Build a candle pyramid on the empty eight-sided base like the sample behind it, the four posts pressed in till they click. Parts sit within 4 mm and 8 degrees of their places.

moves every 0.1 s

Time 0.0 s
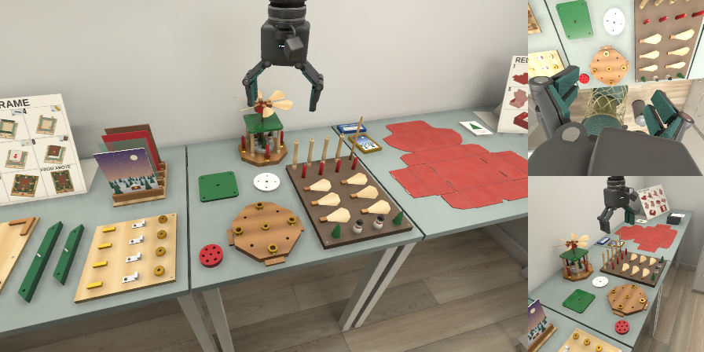C541 R511561377500600499598500482112e585468289

R500500500500500500460
R502499498500496500460
R507497494500489500460
R515505488500477500460
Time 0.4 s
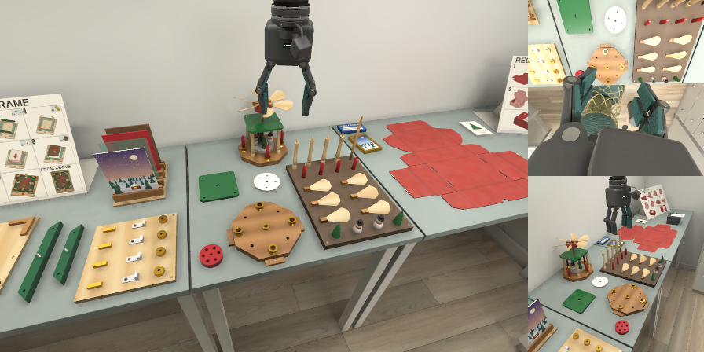C541 R513560375500600499600500494064e588468288

R523520482500464500460e543517504
R527534479500457500500e552525508
R529540478500455500500e553529508
R528543477500454500500e550532508
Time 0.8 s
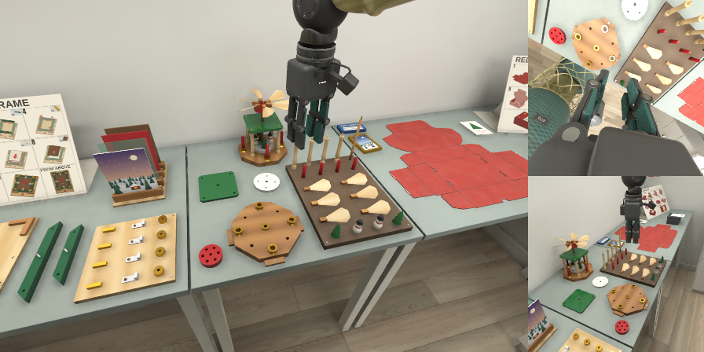C541 R525575366500600500584500555034e608478290

R528547477499454500500e548535509
R528551478499454500500e545538510
R528554479500455500500e543539509
R526555479500458500500e538539508
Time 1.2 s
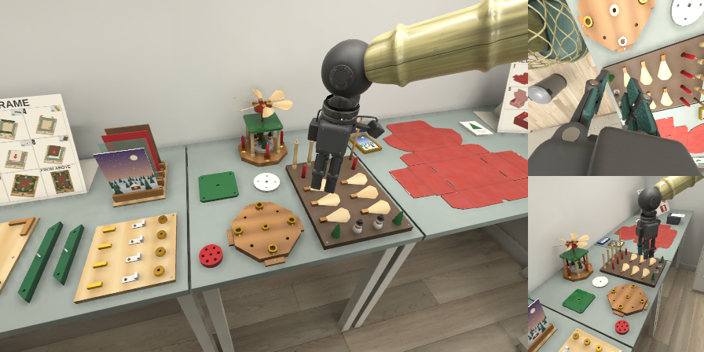C541 R537597356499600500530500595034e628494294

R523555480500462500500e531537508
R518548485499471499500e522530508
R511537491499482500500e512522509
R505525495500491500500e505513507
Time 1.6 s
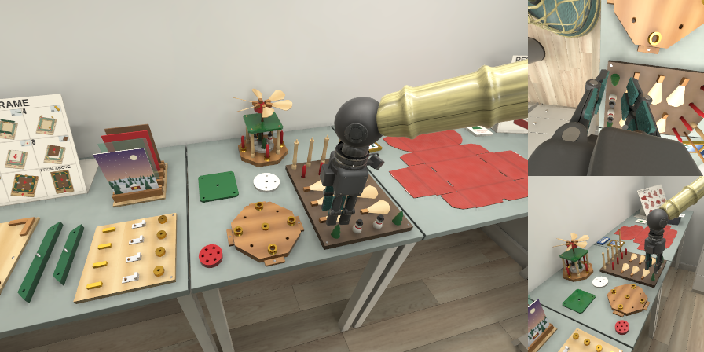C541 R543617350500600499493501600034e638507298

R501514498e501507505
R500507500500499500500
hold
R500501500
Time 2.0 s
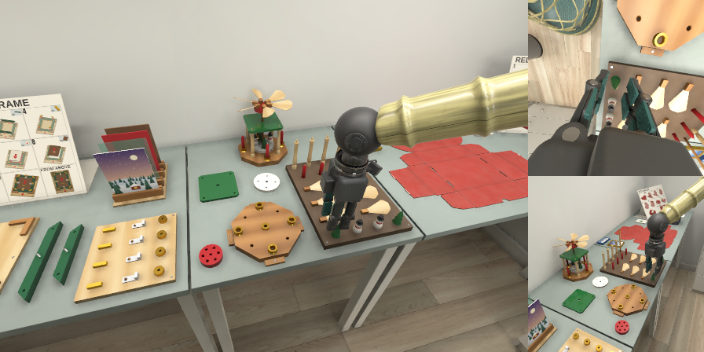C541 R544619350500600499491501600034e639509299

hold
hold
R500502500
R500511501500501499500
R499521502501501499500
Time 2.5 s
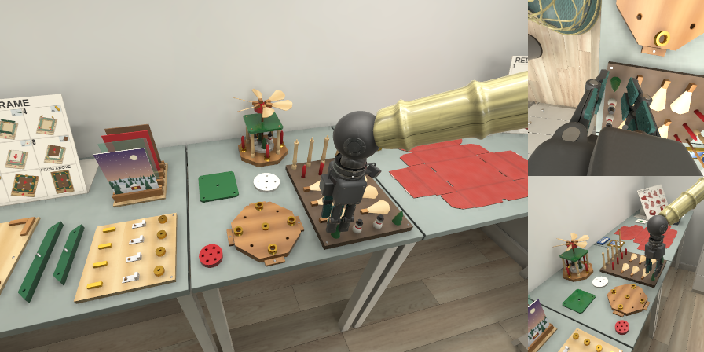C541 R544623351500600499492501600034e638509300

R499527502
R500527500e497511513
R500520499e499511510
R500511500
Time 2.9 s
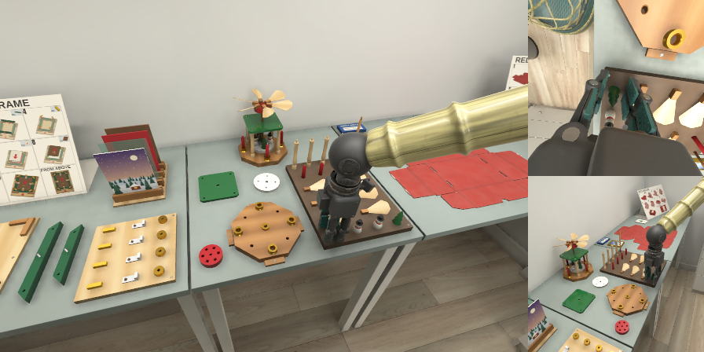C541 R544633351500600500492500600034e636513305

R499505500
R499503499
hold
R500500500
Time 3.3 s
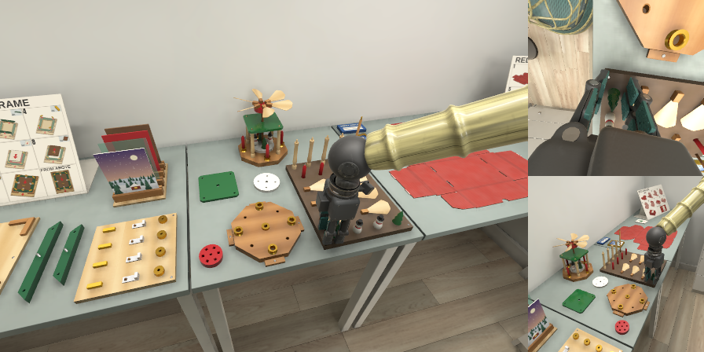C541 R544634351500600500492500600034e636514306

R500499500500500500483
hold
hold
hold
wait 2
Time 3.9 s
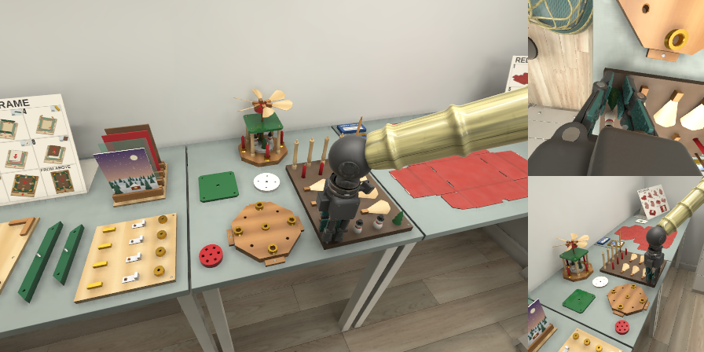C541 R544634351500600500492500600019e636514306

R499492500
R497483503
R489476515500502500500
R480476529500504500500e482493512
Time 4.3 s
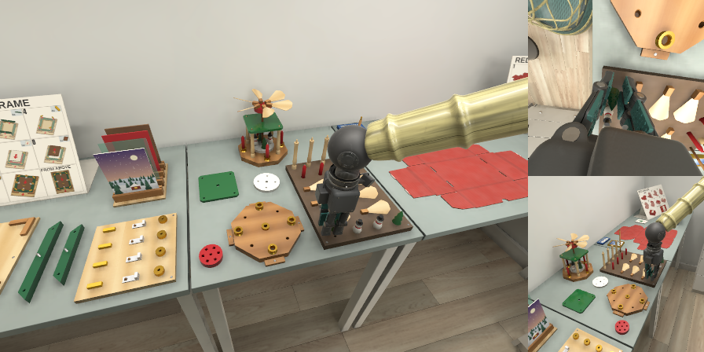C541 R542627354500600500493500600019e634511306

R472480543500505500500e471497523
R467486550500506500500e464500530
R464491553500507500500e459503533
R463495554500507500500e457507534
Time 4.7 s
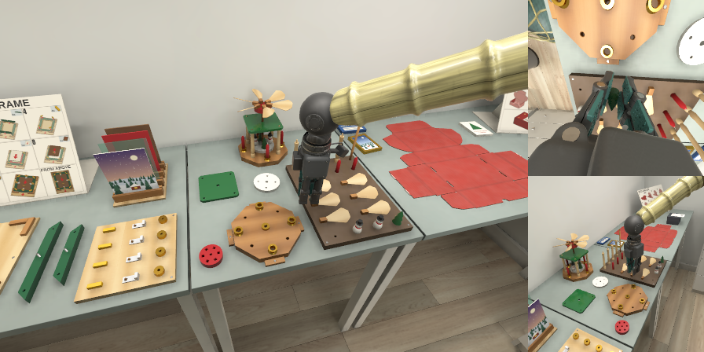C541 R529621374500600499502501600019e620511317

R463500554500507500500e457511534
R464504554501507500500e457514533
R466511551501507500500
R468516546501507501500
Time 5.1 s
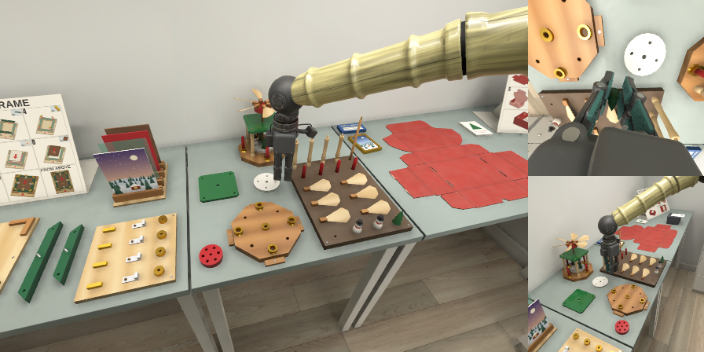C541 R514622396501600498512502599019e601517332

R477520534501505501500
R487521520
R496516508502501500500e494512508
R499510502e499506503
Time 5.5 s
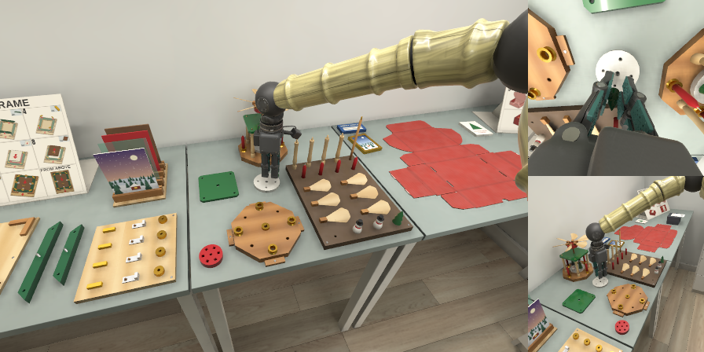C541 R507630406500600498517502599019e592524339

R501505500
R500503500500500500500
hold
hold
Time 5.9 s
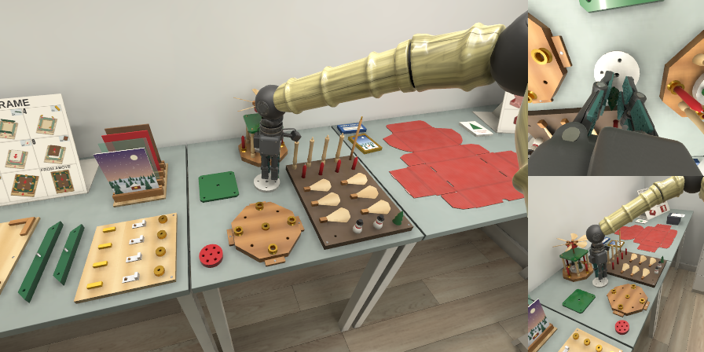C541 R507632407500600499517501598019e592524339

hold
R501504500
R501509500
R500510500500500501500
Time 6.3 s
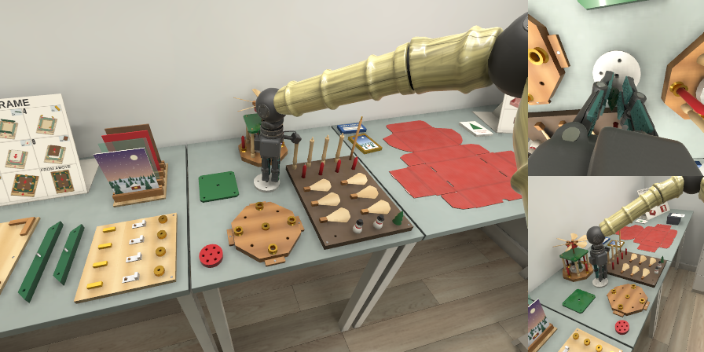C541 R507634407500600499517501598019e592525339

R500507500
R500503500
R500502500
hold
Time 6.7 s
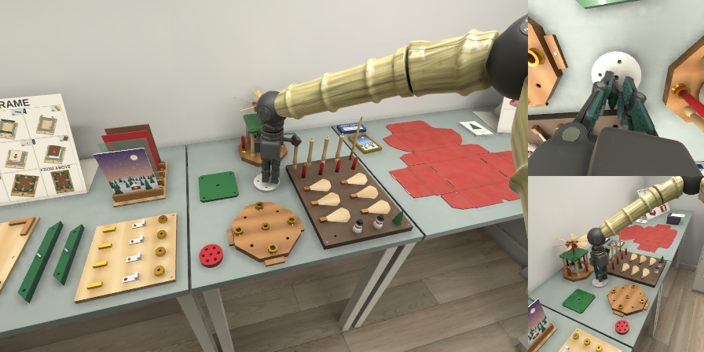C541 R507636407499600499517501598019e592526340

hold
R500500500
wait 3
R500500500500500500509
hold
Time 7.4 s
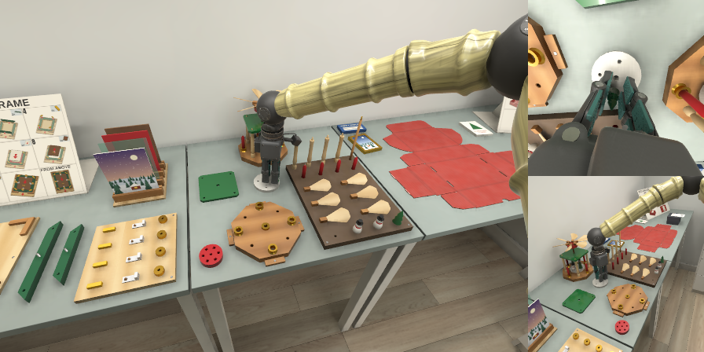C541 R507636407499600499517501598028e592526340

hold
hold
R500496500
R500489500
R500479499
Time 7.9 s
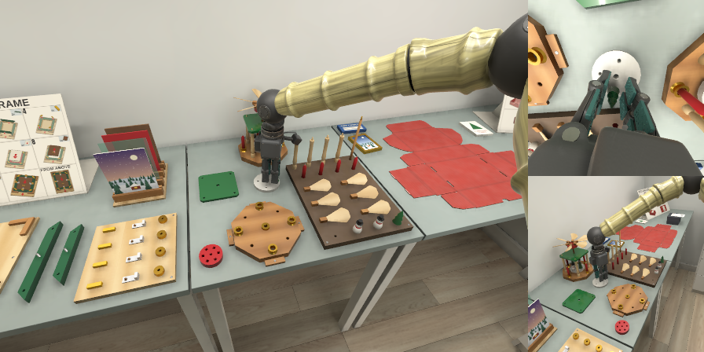C541 R507634407499600499517501598028e592525339

R501468498e505485491
R505463494500497500509e512484488
R516465483500491500500
R527471471500485500500
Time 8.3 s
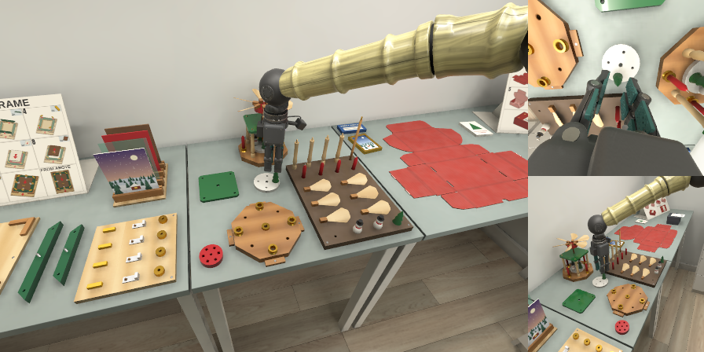C541 R510620403499600499511501599037e598518333

R536477462500480500500e546487471
R541484458500477500500e552493469
R543490456499475500500e553498467
R543494455499475499500e551501466
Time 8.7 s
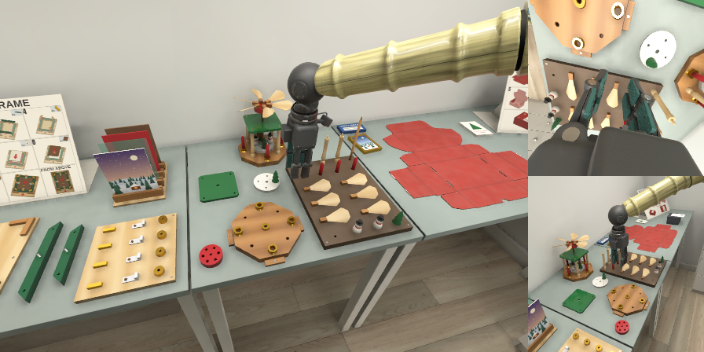C541 R527612386499600500479500598037e619513320

R543498455499475499500e550505465
R543501455499476499500e550508463
R544505455499476500500e549511461
R542509456499476500500e547515461
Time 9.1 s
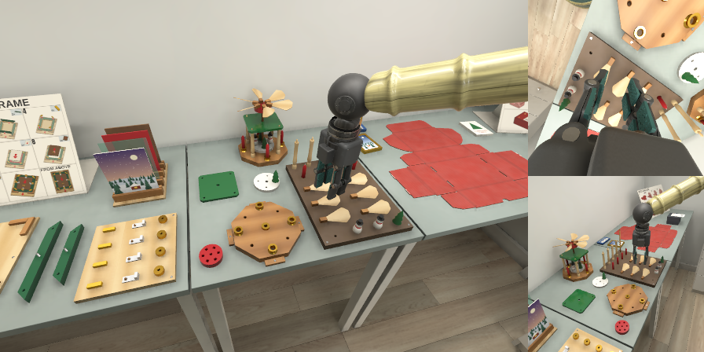C541 R545612367499600500445500584037e641516303

R539515459499477499500e543519464
R532519466500481499500
R521520478499488499500
R511518488499494499500
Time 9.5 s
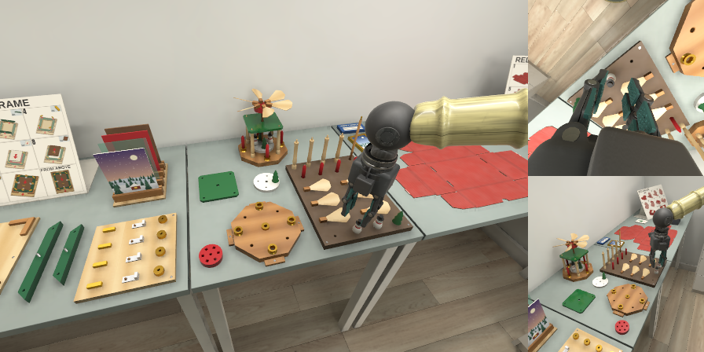C541 R559619353500600500425500566037e655524291

R503513496
R500507499
R500504499
hold
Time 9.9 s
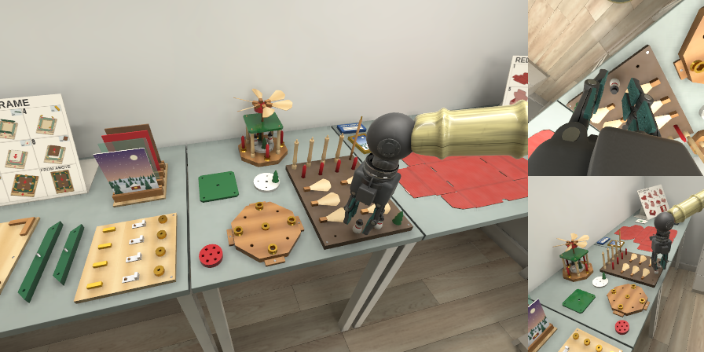C541 R560623351500600500424500565037e656525291

hold
R499500500
hold
hold
R499510501500499500500
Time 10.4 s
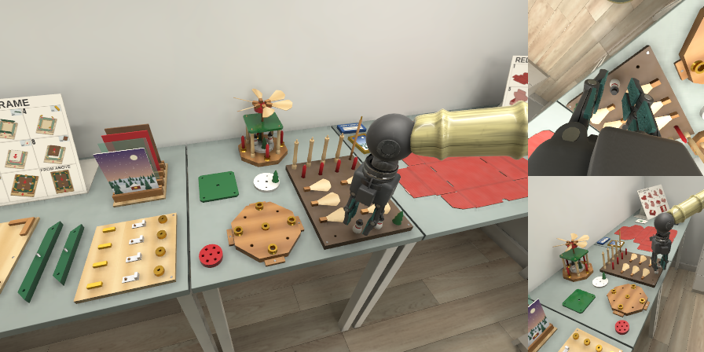C541 R560623351500600500424500565037e655525291

R498519502e500511509
R498523502
R499521501
R500515499
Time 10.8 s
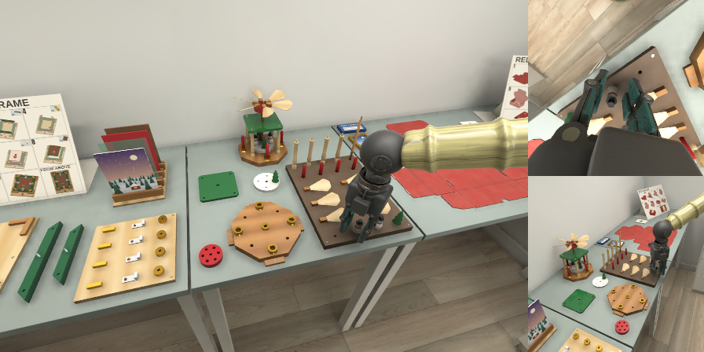C541 R559633352500600499423501564037e655529295

R500509499
R500505500
R500503500
hold
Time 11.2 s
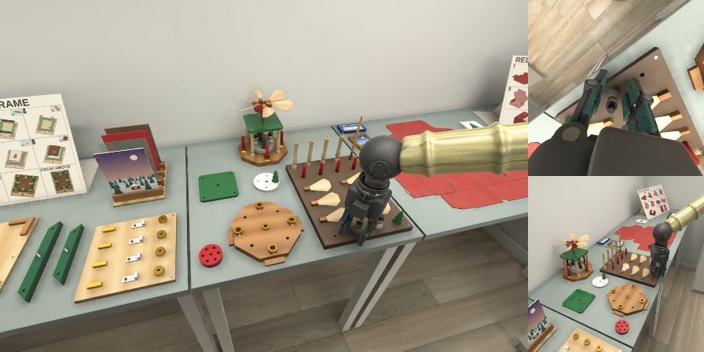C541 R560635352500600500423500564037e655530296

hold
R499499500500500500483
hold
hold
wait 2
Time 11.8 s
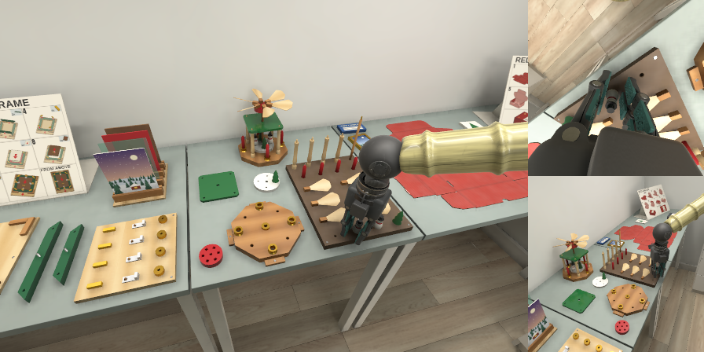C541 R559635352500600500423500564022e655530296

hold
hold
hold
R500492500
R498482501
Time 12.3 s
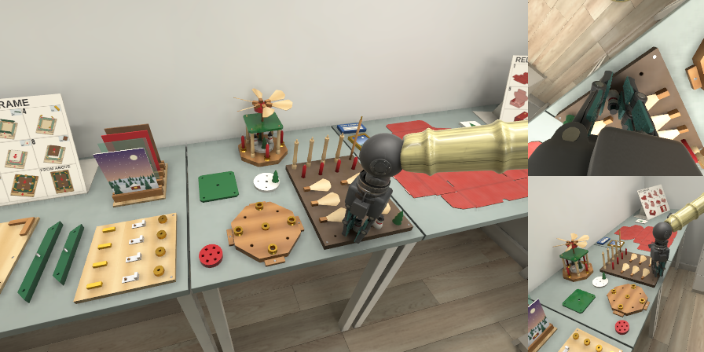C541 R559632352500600500423500564022e655529295

R488473508e494489502
R477468516e484486512
R466470526e471483524
R457475532e462483533
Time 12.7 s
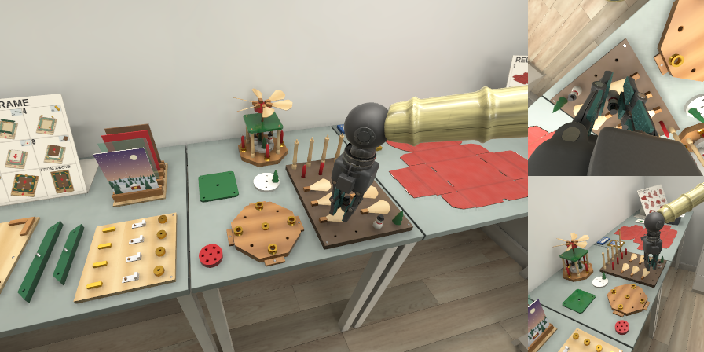C541 R548620360500600500423500564022e648523300

R452480535e458487537
R451484536500500501500e455490537
R451488537e455494535
R451491537e454498535
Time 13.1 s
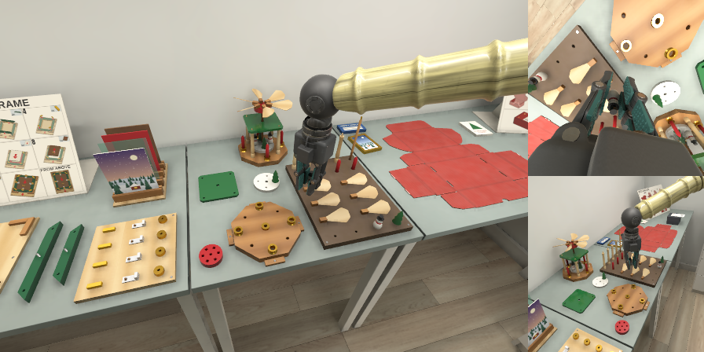C541 R528613376500600499423501564022e628518317

R450496537e452502534
R451500537e451504533
R454506535e454510531
R459512532501501500500e458512527
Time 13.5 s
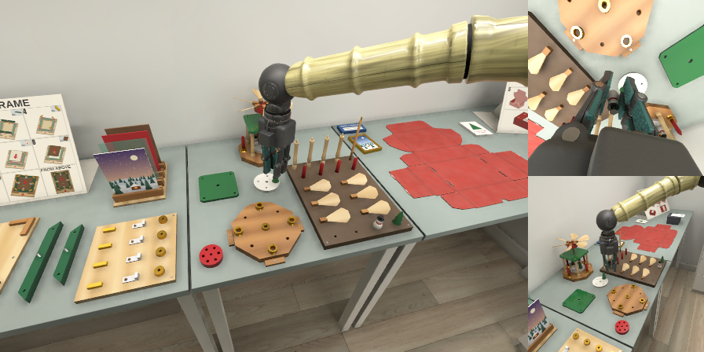C541 R507614391500600498423501564022e608521331

R471517522
R484517513
R495513505
R500509502
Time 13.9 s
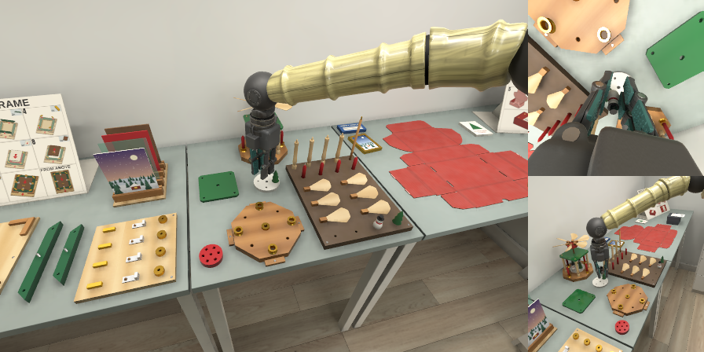C541 R501620396500600499424501565022e598525337

R500505500
hold
hold
R501500500
hold
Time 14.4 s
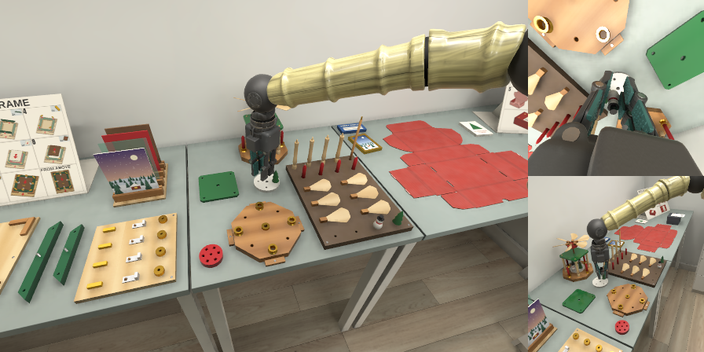C541 R501621396500600499424500565022e598525337

hold
hold
R501508500504500504500
R501517500507499507500e518509497
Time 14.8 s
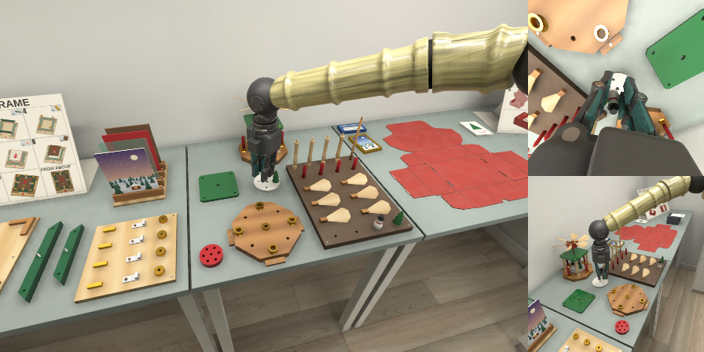C541 R501624397496600503424495565022e600525337

R502525499505499505500e513514501
R500528499502500502500e503514505
R499524500e499511505
R500515500e498507504
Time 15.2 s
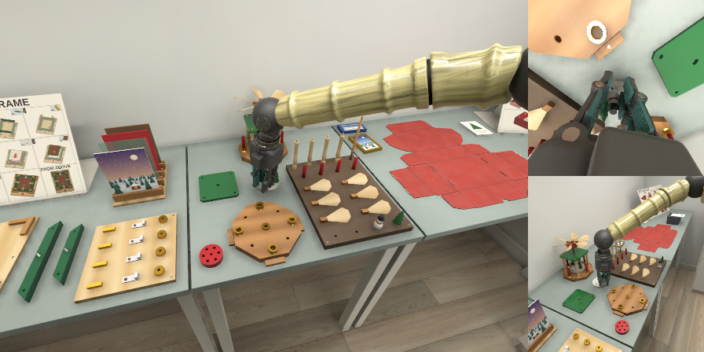C541 R501634396493600506424491564022e603531338

R501509500
R500507500
R499505500
R499502499
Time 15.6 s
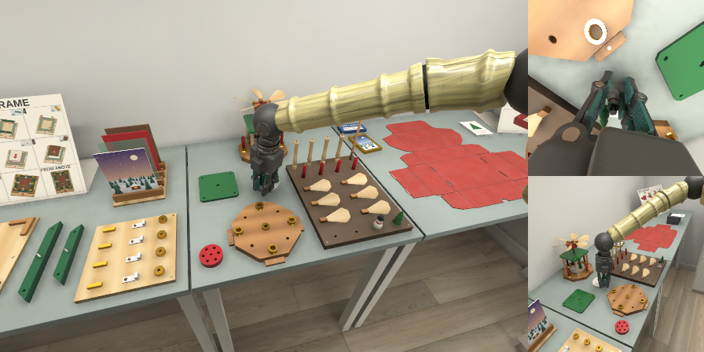C541 R501637396493600506424491564022e602532339

hold
R500500500
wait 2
R500500500500500500509
hold
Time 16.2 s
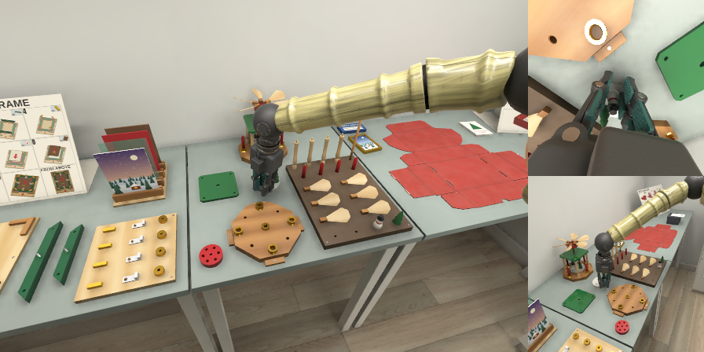C541 R501637396493600506424491564023e602532339

hold
hold
R500498499
R500491499
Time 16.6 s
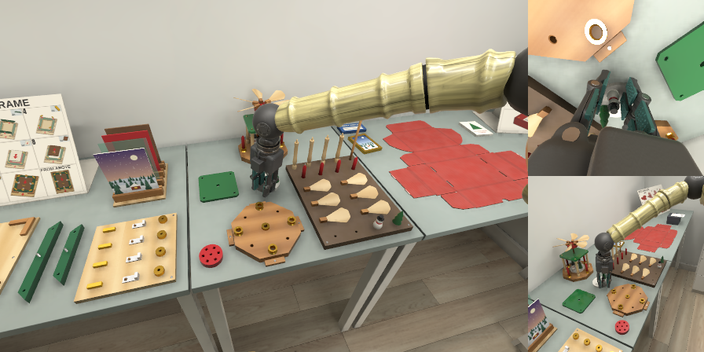C541 R501637396493600506424491564031e602532339

R500481500
R500470499500501500500e504488493
R504464497499503500506e508485490
R520464491498512501500e520481482
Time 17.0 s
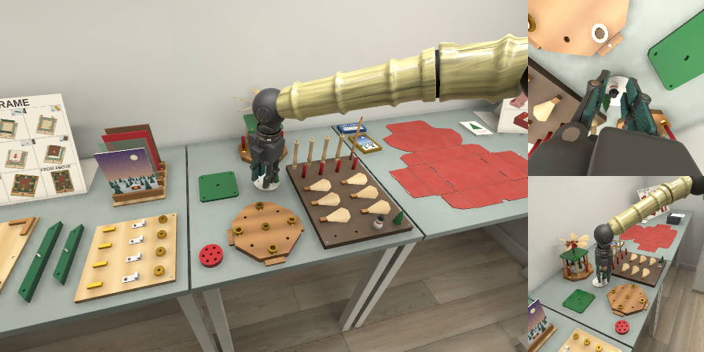C541 R502625396493600506425491566034e604527336

R535468483497521502500e532478473
R548474476496528503500e542479466
R554481473495532504500e548482461
R557487472495535505500e550487457
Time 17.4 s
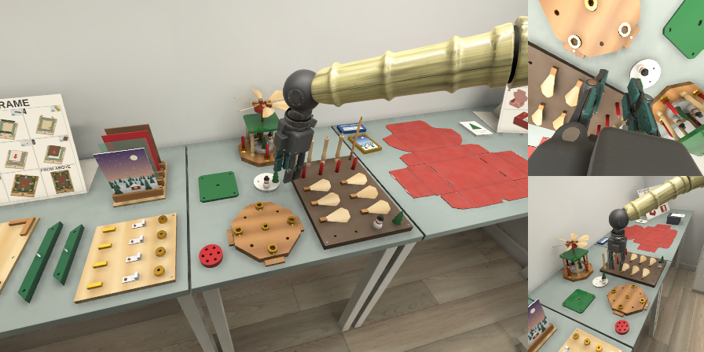C541 R521614387491599504456492589037e621518322

R557491472495535505500e550491454
R558495471496535505500e550494451
R559498471497536505500e549497447
R558501471497536506500e548502444
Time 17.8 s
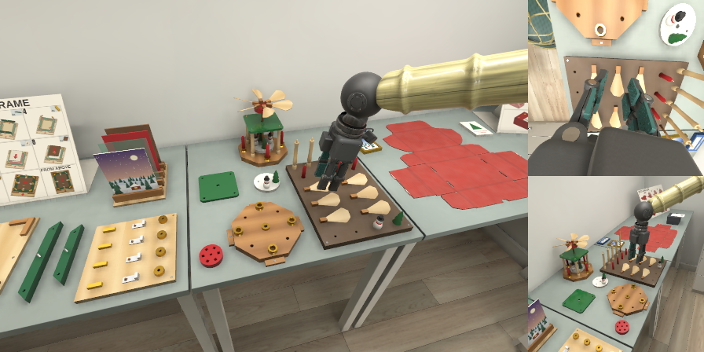C541 R545611374485599506508495600037e643515300

R558504472498535506500e546506442
R555510474499533506500e543510443
R550515476500530505500e537514448
R536518482500522503500e526514464
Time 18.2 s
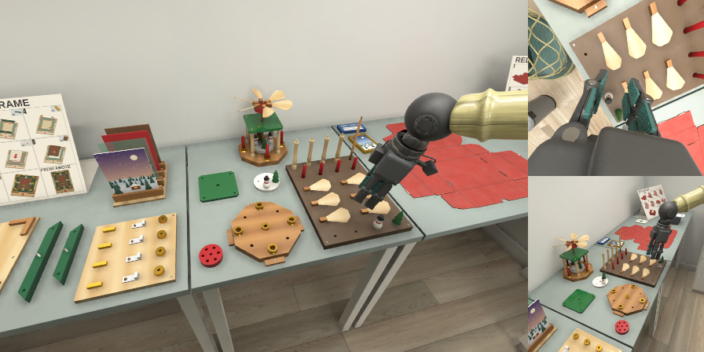C541 R569615363480597514554499584037e661520276

R521519489500513502500
R509515496500506500500
R502510499
R500505500
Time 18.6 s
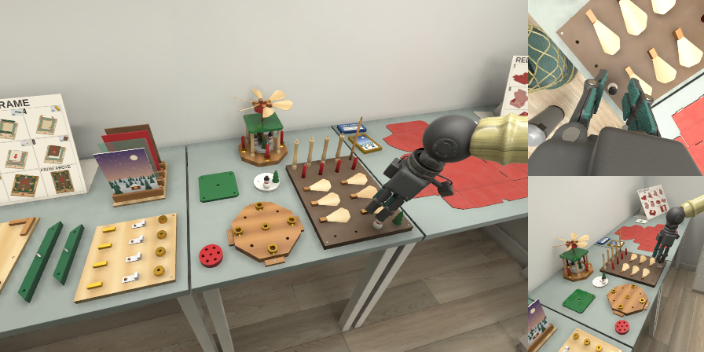C541 R575621360480597516564500577037e665523271

hold
hold
R499500500
hold
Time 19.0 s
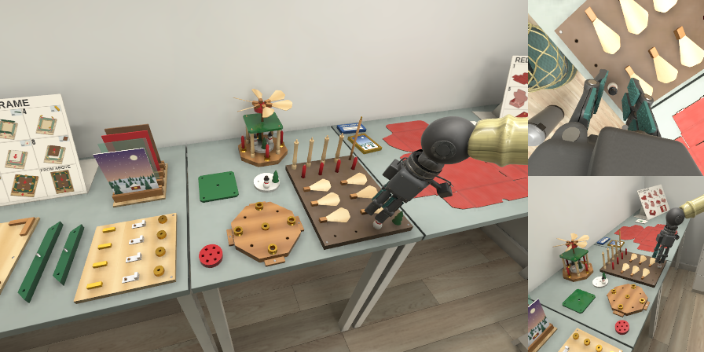C541 R575622360481597516564500577037e665523271

hold
hold
R499510500500501500500
R499520500499501501500
R499523500
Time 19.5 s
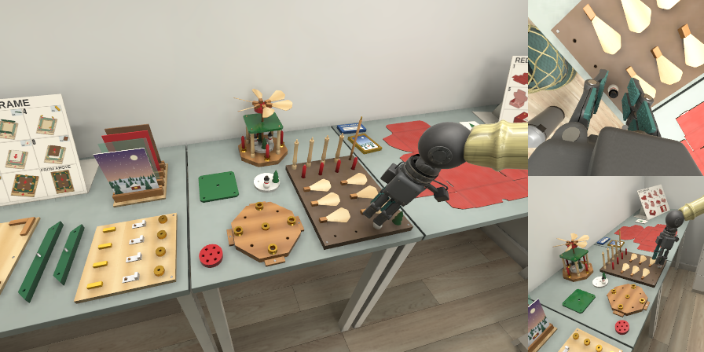C541 R574626360480597516565501576037e665524273

R500521500500500500500e500508508
R499515499e501507506
R499509499
R500504500
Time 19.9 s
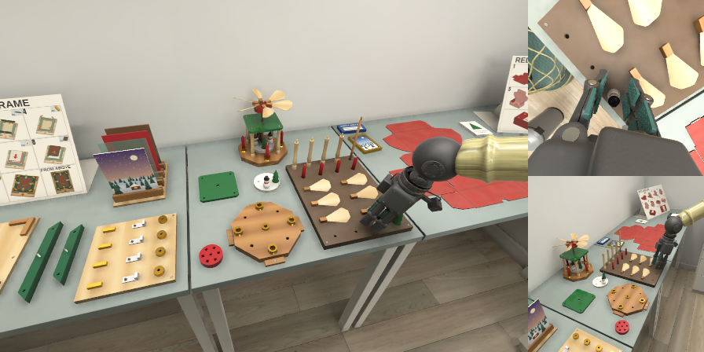C541 R574633360480597516565501576037e665526276

R500502500
hold
R499500500500500500483
hold
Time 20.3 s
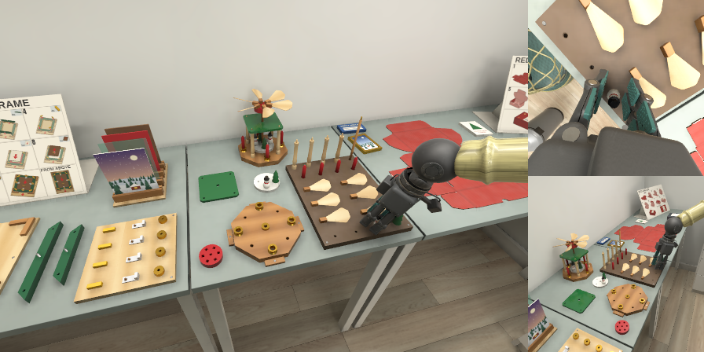C541 R574634360480597516565501576032e665527276

hold
hold
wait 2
R500491500
R498482502
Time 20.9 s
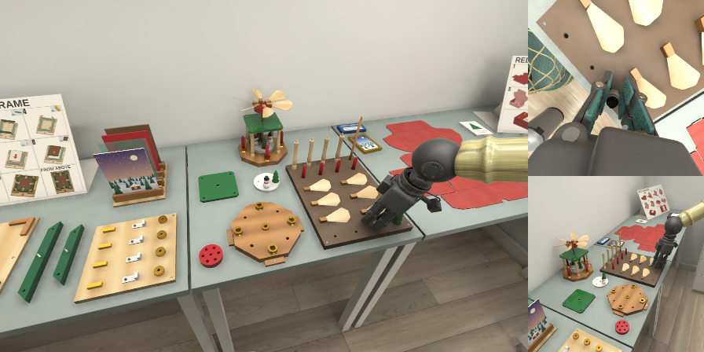C541 R574633360480597516565501576022e665526275

R487473509500503500500
R474469519500505500500e479479518
R462472529500507499500e469475532
R456477535500509500500e460474541
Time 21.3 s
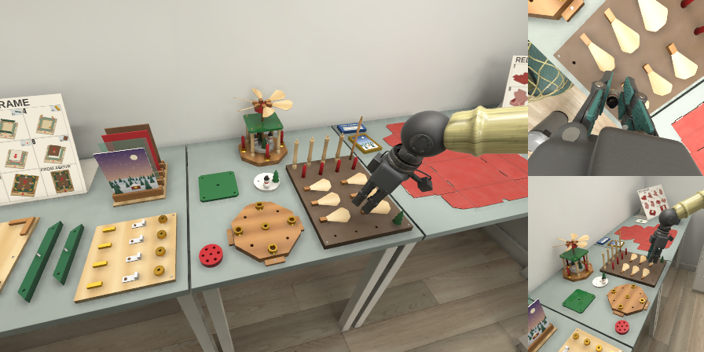C541 R565620368482597517570501572022e656517282

R452481537500510500500e455475543
R451485537500510500500e452479543
R450488538501510500500e450482541
R450490539501510500500e449485539
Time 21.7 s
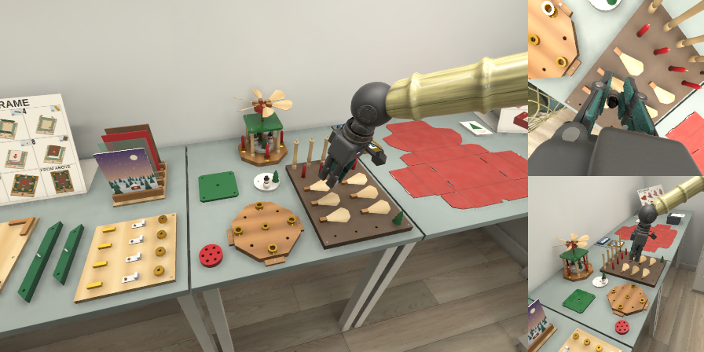C541 R544614384485597519580500560022e636508301

R450493538501511501500e448489538
R450495539501511501500e447493536
R450498539501510500500e446497535
R451502539501510500500e445501534
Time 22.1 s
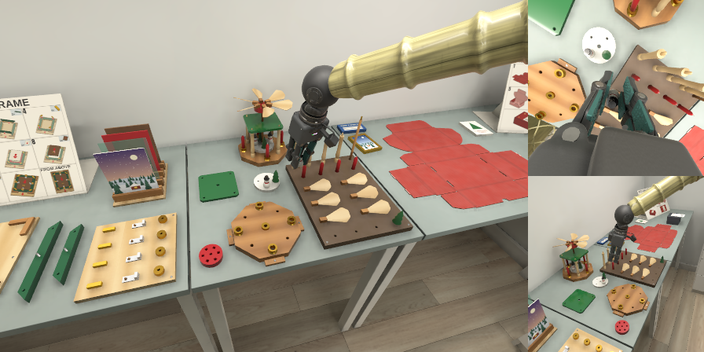C541 R523611401488597521588500547022e613505318

R453507537501510500500e446504532
R458512533501509500500e451509528
R470515524501506500500
R483516515501504501500
